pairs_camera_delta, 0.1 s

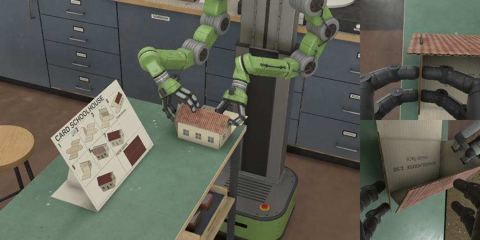R 19 -31 2230, 55 81 21, 70 -31 -64, 95, tips 19 -56 146, 18 55 147, -18 55 147, -18 -55 146. L 185 21 2217, -30 95 -7, -89 -25 38, 0, tips 18 7 125, 18 -8 124, -18 -8 128, -18 7 128. Base. Camera 2148, 0 -84 -55

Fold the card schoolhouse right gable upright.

R: position x=+3 y=+14 z=+2 rotation rx=+0.5 ry=-0.3 rz=+1.1 grip=+1 thumb thumb_x=+0 thumb_y=+0 thumb_z=+0 index index_x=+0 index_y=+0 index_z=+0 middle middle_x=+0 middle_y=+0 middle_z=+0 ring ring_x=+0 ring_y=+1 ring_z=+0 | L: position x=+1 y=+7 z=+4 rotation rx=+0.2 ry=+0.0 rz=-0.2 thumb thumb_x=+0 thumb_y=-7 thumb_z=-6 index index_x=+0 index_y=+12 index_z=-6 middle middle_x=+0 middle_y=+24 middle_z=-18 ring ring_x=+0 ring_y=-23 ring_z=-18 | base forward=+0 left=+0 turn_left=+0.0
